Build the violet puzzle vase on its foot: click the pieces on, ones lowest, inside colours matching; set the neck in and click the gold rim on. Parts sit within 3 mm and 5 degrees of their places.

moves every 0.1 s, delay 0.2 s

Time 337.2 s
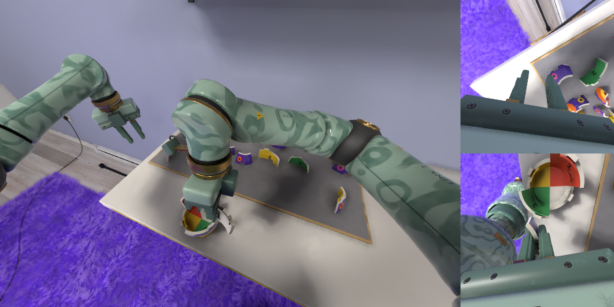C544 R487587286496599486527515595008e557558306 L416594355513599506589486543030e396554282

B510530454
R499501499 B512536444
B514541435
B516544429
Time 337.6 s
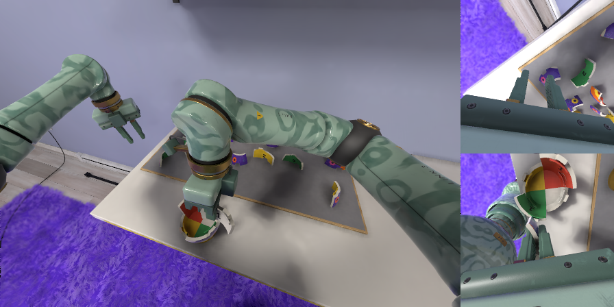C544 R487587286496599486527515595008e557558307 L416594355513599506589486543030e396554282

B517547426
B517547426
B517546427
B516544431
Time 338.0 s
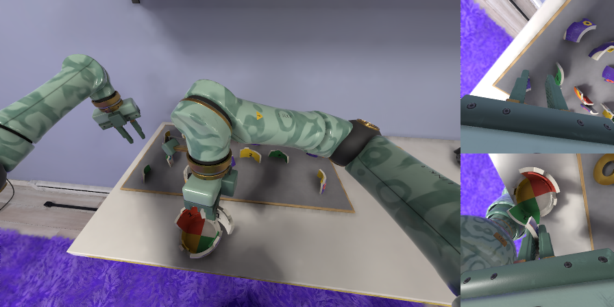C544 R487588286496599486527515595008e557558306 L416594355513599506589486543030e396554282

B514540437
B512534446
B510528456
B507521468
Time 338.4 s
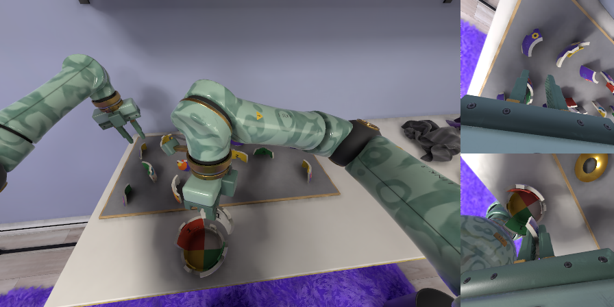C544 R487588286496599486527515595008e557558306 L416594355513599506589486543030e396554282

B504512481
hold
hold
hold
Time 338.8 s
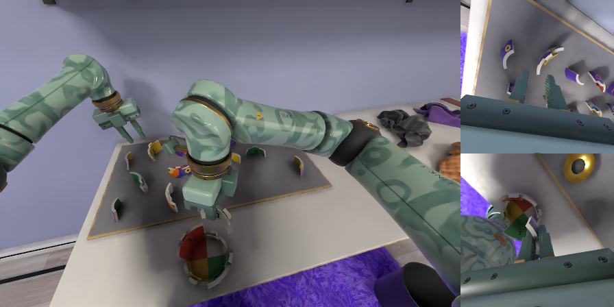C545 R487588286496599486527515595008e558558306 L416594355513599506589486543030e396554282

hold
hold
hold
R501518499499503502500 L504512497
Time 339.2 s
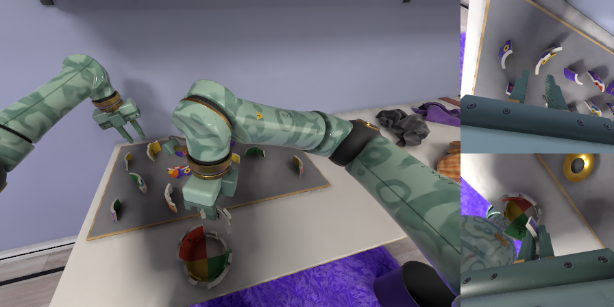C544 R487588286496599486527515595008e557558306 L416594355513599506589486543030e396554282

R501533499498506503500 L508524495500501500500
R501529499498504502500 L509531496
R500520498 L508532498
R499521497 L505531499501500499500
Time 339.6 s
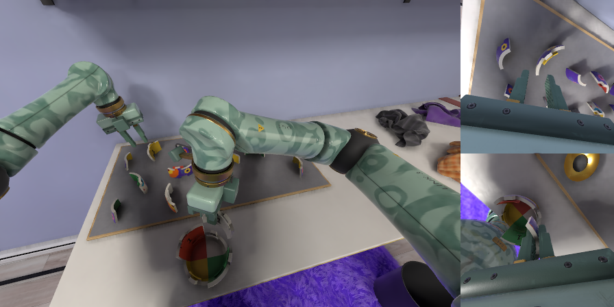C544 R487595286493599484531517594008e560564305 L417599354513599506589486542030e395557281

R499525498 L504528501
R499521498 L503520501
R499516498 L502512500
R499511498 L501505500
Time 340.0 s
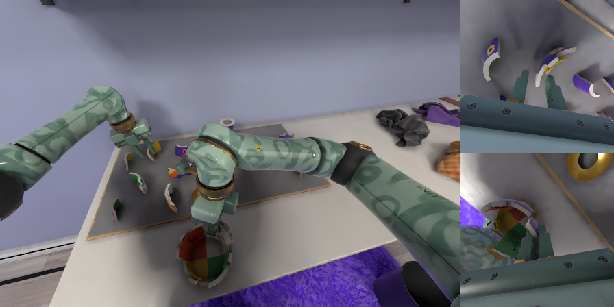C544 R487604285492598484531518593008e561570303 L420612354514599506590485542030e397564280

R500509498 L500502500
hold
hold
hold
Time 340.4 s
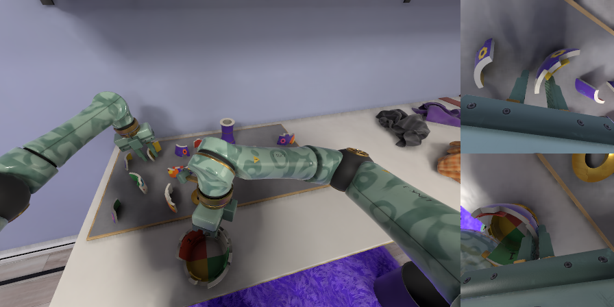C544 R486610285492598484531518593008e561573302 L420615354514599506590485542030e397566280

hold
hold
hold
L499500500
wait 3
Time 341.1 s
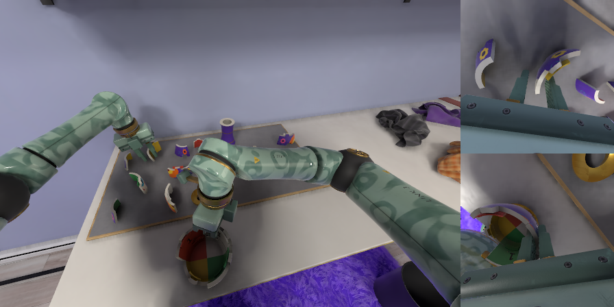C544 R486610285492598484531518593008e561573302 L420615354514599506590485542030e397566280

R500506499e499504499 L501501500500500500470
R500509499
hold
hold
R500505499
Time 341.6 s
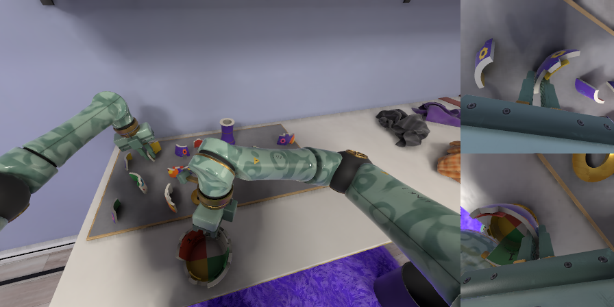C544 R486610285492598484531518593008e561574302 L420615354514599506590485542008e397566281

R500502499
hold
hold
R500501500500500500500
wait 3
R500501499500500500522
hold
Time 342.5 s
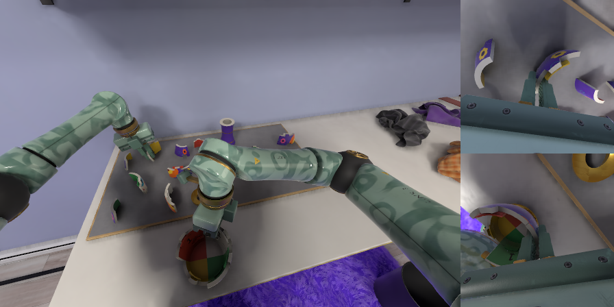C544 R486610285492598484531518593008e561574302 L420615354514599507590485542008e397566280

hold
R500501500
R500500500
R501495501500500499500 L500495499
R501487502 L500487499
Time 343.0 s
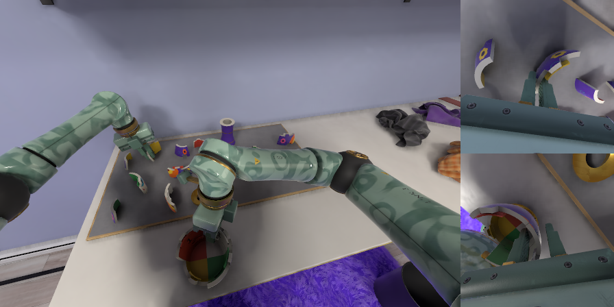C544 R486610284492598484531518593030e561574302 L420615354514599506590485542008e397566280

R501479503 L504478491
R503474504 L510472480500499500500
R505474510504498498500 L517472466499496500500
R509477517508495496500 L523476454499493500500
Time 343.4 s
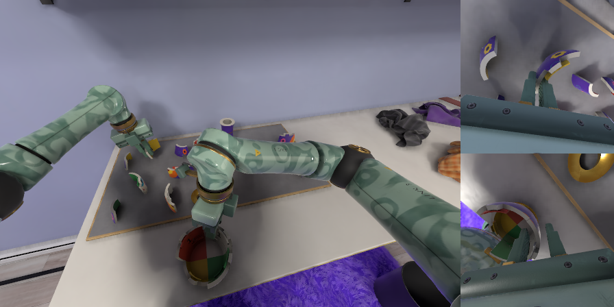C545 R487604285492598484531518593030e561570303 L421609353513599507589485542008e395563279

R513482527510487496500 L528481448498491500500
R516487537510479497500 L530484446498491499500
R516493543507474498500e515473502 L533486447498491499500
R513497543503473499500 L534488447498490499500
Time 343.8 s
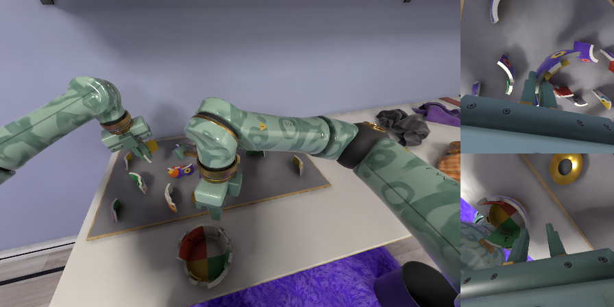C544 R491594293497600493522507597030e562557307 L430598335512599509585485551008e384559272

R510500544501473500500 L536490448498490500500
R508501545501473501500 L538491449498490500500
R504503545500473500500 L540492452498491500500
R500504545500473500500 L542493454498491500500
